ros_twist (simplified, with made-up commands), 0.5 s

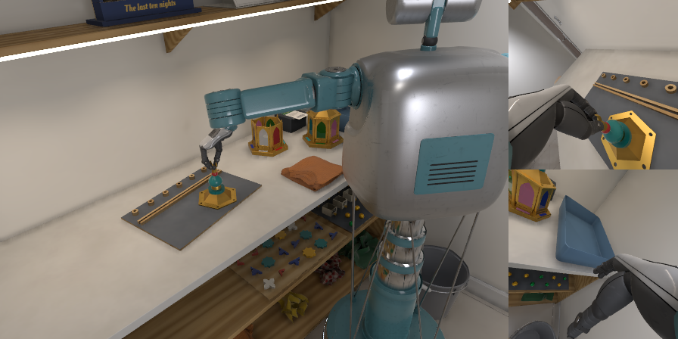R 398 -254 141, 0 0 -100, 100 0 0, 96, tips 15 -12 123, 21 106 124, 4 106 125. L 212 598 142, 0 1 -100, 48 -87 -1, 0, tips 17 -41 124, 19 -56 126, 4 -53 124. Base. Camera -878 512 733, 87 -4 -50, -8 -100 -6

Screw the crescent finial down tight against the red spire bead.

right_twist: {linear: {x: 0.000, y: 0.000, z: 0.000}, angular: {x: 0.00, y: 0.00, z: 0.00}}
right_gripper: {position: 0.096}
right_thumb: {thumb_x: 0.000, thumb_y: 0.000, thumb_z: 0.000}
right_index: {index_x: 0.000, index_y: 0.000, index_z: 0.000}
right_middle: {middle_x: 0.000, middle_y: 0.000, middle_z: 0.000}
left_twist: {linear: {x: -0.001, y: -0.003, z: -0.001}, angular: {x: -0.01, y: 0.00, z: -1.16}}
left_gripper: {position: 0.000}
left_thumb: {thumb_x: -0.003, thumb_y: 0.000, thumb_z: 0.000}
left_index: {index_x: -0.001, index_y: 0.003, index_z: -0.002}
left_middle: {middle_x: 0.001, middle_y: -0.003, middle_z: 0.002}
cmd_vel: {linear: {x: 0.000, y: 0.000}, angular: {z: 0.000}}
